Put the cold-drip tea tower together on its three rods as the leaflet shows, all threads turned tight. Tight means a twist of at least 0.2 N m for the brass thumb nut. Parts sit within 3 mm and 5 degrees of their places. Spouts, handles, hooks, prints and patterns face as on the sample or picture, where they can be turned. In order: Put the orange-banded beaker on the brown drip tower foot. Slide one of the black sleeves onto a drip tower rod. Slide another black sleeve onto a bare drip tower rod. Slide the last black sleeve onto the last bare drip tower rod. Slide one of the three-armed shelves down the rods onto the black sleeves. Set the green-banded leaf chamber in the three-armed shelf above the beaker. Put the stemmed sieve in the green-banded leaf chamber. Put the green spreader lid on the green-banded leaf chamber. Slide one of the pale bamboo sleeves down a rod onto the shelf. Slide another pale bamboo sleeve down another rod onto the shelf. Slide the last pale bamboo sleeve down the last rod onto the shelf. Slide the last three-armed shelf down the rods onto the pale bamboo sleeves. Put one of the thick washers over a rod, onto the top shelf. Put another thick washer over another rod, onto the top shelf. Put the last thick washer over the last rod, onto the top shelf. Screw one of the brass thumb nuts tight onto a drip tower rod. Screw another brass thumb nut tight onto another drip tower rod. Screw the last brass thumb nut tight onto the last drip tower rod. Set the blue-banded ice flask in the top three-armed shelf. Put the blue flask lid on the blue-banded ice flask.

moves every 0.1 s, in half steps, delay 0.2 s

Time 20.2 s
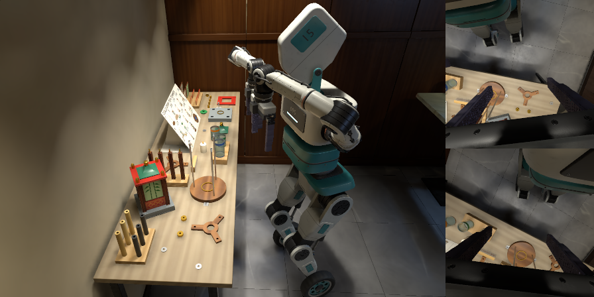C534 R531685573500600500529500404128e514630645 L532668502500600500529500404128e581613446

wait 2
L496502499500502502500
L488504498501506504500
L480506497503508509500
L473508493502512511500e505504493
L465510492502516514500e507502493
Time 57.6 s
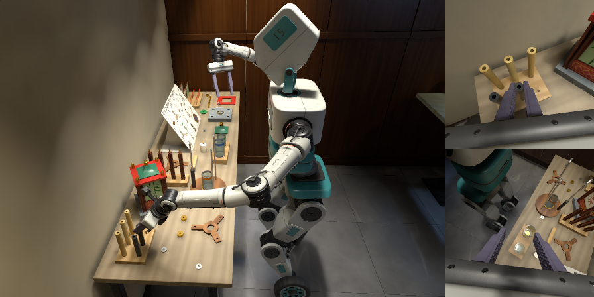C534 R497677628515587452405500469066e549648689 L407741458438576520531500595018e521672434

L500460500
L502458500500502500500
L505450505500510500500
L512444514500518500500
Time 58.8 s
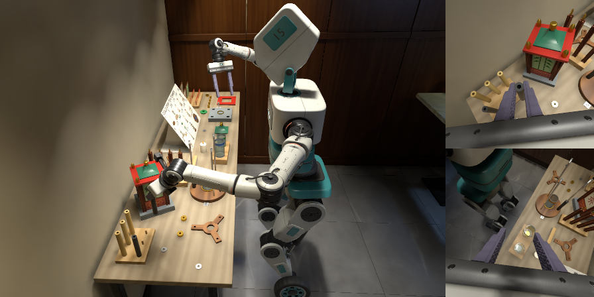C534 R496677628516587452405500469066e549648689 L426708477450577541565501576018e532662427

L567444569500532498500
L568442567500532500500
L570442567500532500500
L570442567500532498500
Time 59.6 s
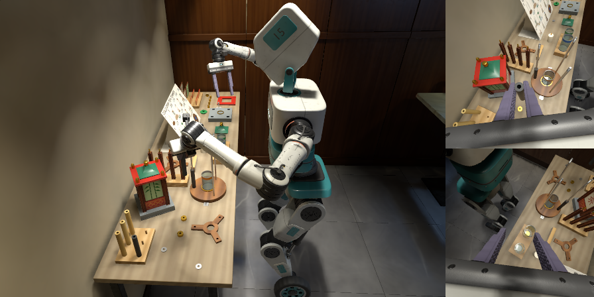C534 R496677628516587452405500469066e549648689 L456682506476576560593501537018e531656428

L568444567500532498500e474470520
L566444562500530500500
L559452555500528500500
L549464547500524498500
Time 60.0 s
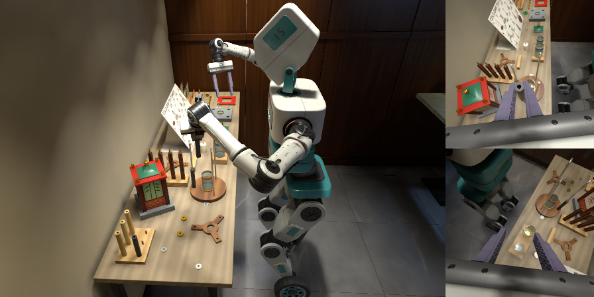C534 R496677628515587452405500469066e549648689 L471669521491577563599501513018e525650432

L531486532502520498500
L516508515502514500500
L507512505502508500500
L502504500
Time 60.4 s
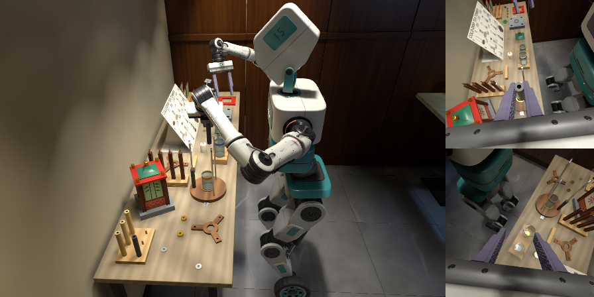C534 R497677628515587452405500469066e549648689 L480664530502577564600501496018e521649436

hold
hold
L498516498
L500530498
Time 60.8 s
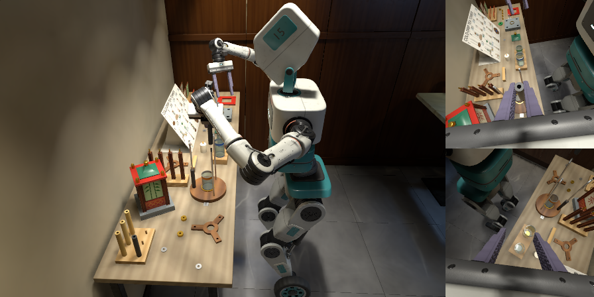C534 R497677628515587452405500469066e549648689 L481665530503576565600501494018e521649436

L500528498
L500518498
L500514500498500500500
L500512500
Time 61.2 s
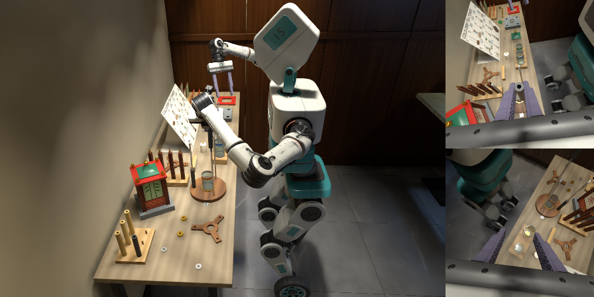C534 R496677627515587452405500469066e549648689 L481670529503576565600501494018e522651434

L500510500
hold
hold
L498502500
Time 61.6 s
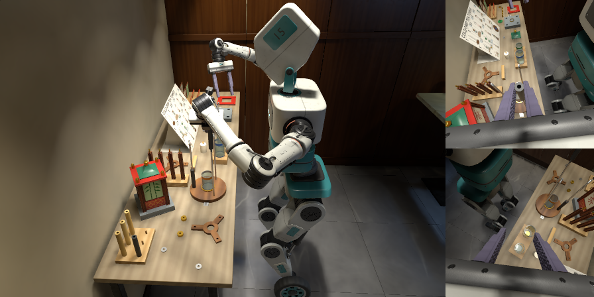C534 R497677628515587452405500469066e549648689 L481671529503576565600501494018e522652434

L500496500
hold
L500496502
L498502502
L498508500
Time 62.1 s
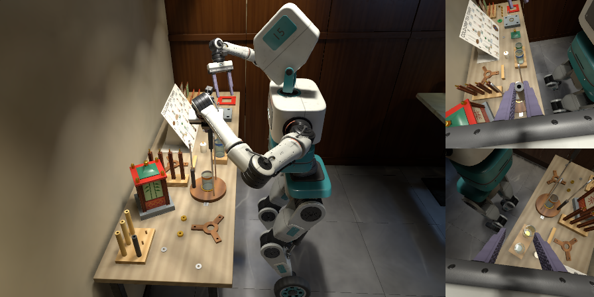C534 R496677628515587452405500469066e549648689 L481670529503577564600500494018e522651434

L500510500
L500510500
L500510500
hold
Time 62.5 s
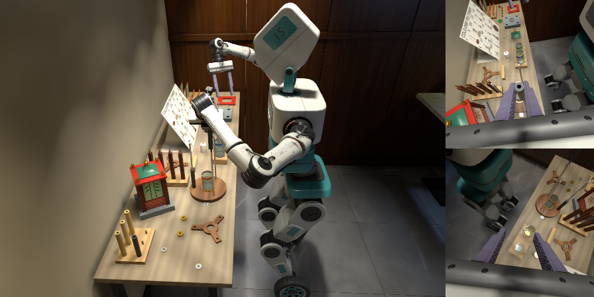C534 R497677627515587452405500469066e549648689 L481671529503576564600501494018e522652434

hold
L500502500
L500496500
hold
hold
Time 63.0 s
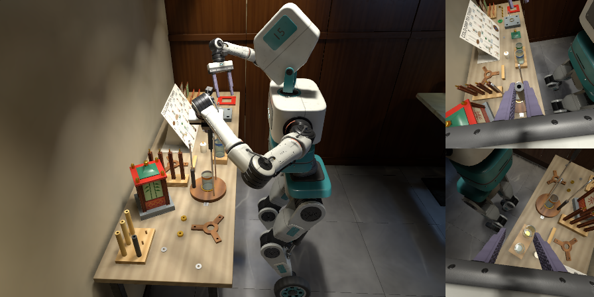C534 R496677628515587452405500469066e549648689 L481670529503577564600500494018e522652434

L500502500
L500508500
L500510500
L500510500
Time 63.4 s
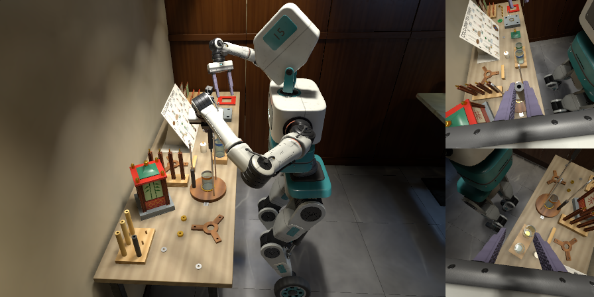C534 R496677628515587452405500469066e549648689 L481671529503577564600501494018e522652434

hold
hold
L500504500
L500498500
hold
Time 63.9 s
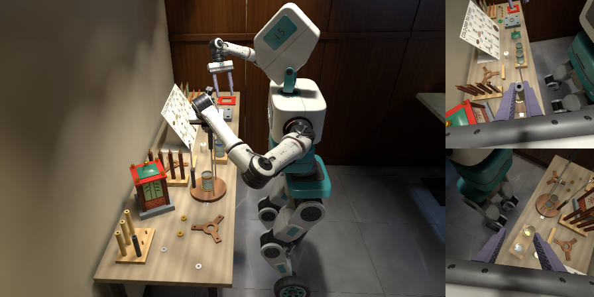C534 R497677628515587452405500469066e549648689 L481671529503576564600501494018e522652434

hold
L500500500
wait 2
L500502500
L500506500
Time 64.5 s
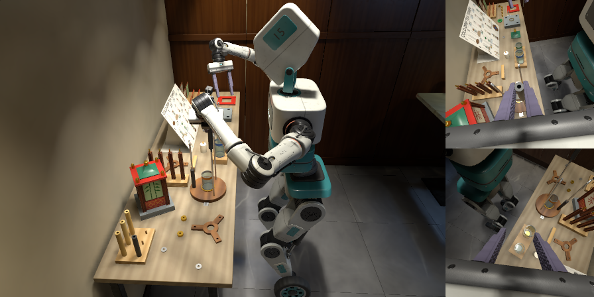C534 R496677628515587452405500469066e549648689 L481670529503577564600500494018e522652434

L500508500
hold
L500510500
hold
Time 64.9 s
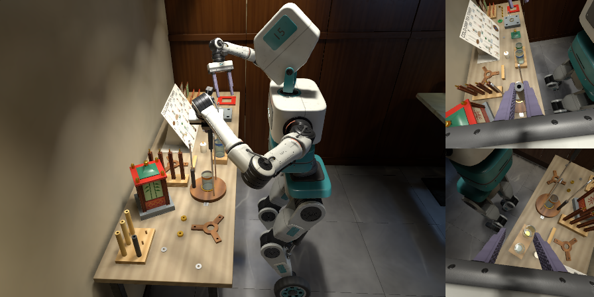C534 R497677628515587452405500469066e549648689 L481671529503576564600501494018e522652434

L498508500
L498508502
L500508502
L502508502
hold
L502508498
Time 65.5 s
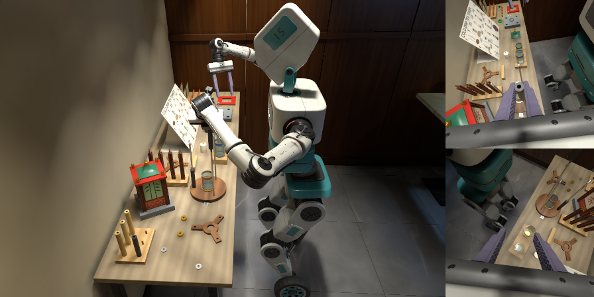C534 R497677627515587452405500469066e549648689 L481671529503577564600501494018e522652434

hold
L498508498
hold
hold
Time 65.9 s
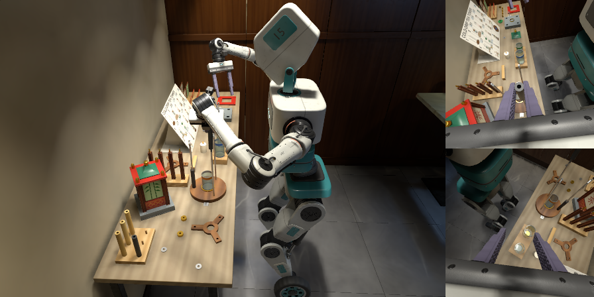C534 R497677628515587452405500469066e549648689 L481671529503576565600501495018e522652434

L496508499
hold
L496508501
L497510504
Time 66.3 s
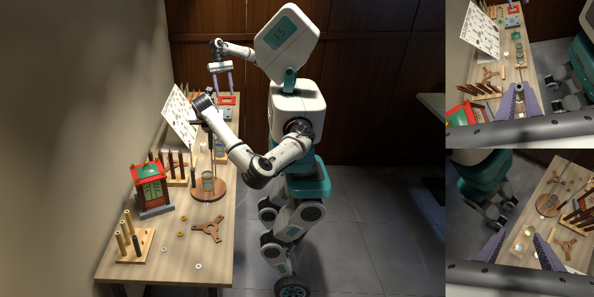C534 R497677628515587452405500469066e549648689 L481671529504576565600500494018e522652434

hold
L499508504
hold
L501508504
